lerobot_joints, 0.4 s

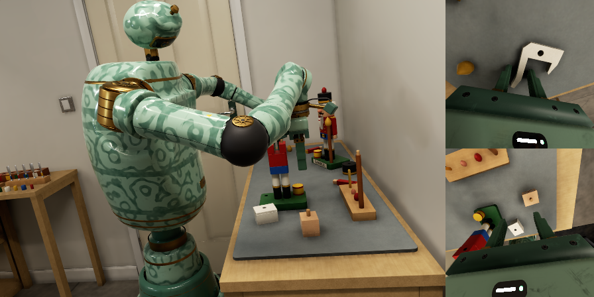R joints 78 27 -67 105 127 -137 126, 453 -99 991, 0 0 -100, -2 -100 0, 56. L joints 90 83 -116 79 114 -67 -28, 368 599 823, 0 0 -100, -67 -74 0, 34. Torso joints 328. Base. Camera 425 -958 1255, -19 95 -23, 97 16 -15
{"right_j1.pos": 77.7, "right_j2.pos": 26.5, "right_j3.pos": -67.1, "right_j4.pos": 105.2, "right_j5.pos": 127.3, "right_j6.pos": -136.6, "right_j7.pos": 125.6, "right_grip.pos": 51, "left_j1.pos": 90.1, "left_j2.pos": 82.7, "left_j3.pos": -116.3, "left_j4.pos": 79.2, "left_j5.pos": 114.0, "left_j6.pos": -67.1, "left_j7.pos": -28.5, "left_grip.pos": 31, "t1.pos": 327.8, "forward.pos": 0.0, "left.pos": 0.0, "turn_left.pos": 0.0}

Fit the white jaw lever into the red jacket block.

{"right_j1.pos": 77.7, "right_j2.pos": 26.5, "right_j3.pos": -67.1, "right_j4.pos": 105.1, "right_j5.pos": 127.3, "right_j6.pos": -136.6, "right_j7.pos": 125.6, "right_grip.pos": 51, "left_j1.pos": 90.0, "left_j2.pos": 82.5, "left_j3.pos": -116.3, "left_j4.pos": 79.0, "left_j5.pos": 114.1, "left_j6.pos": -67.0, "left_j7.pos": -28.6, "left_grip.pos": 0, "t1.pos": 327.8, "forward.pos": 0.0, "left.pos": 0.1, "turn_left.pos": 0.0}
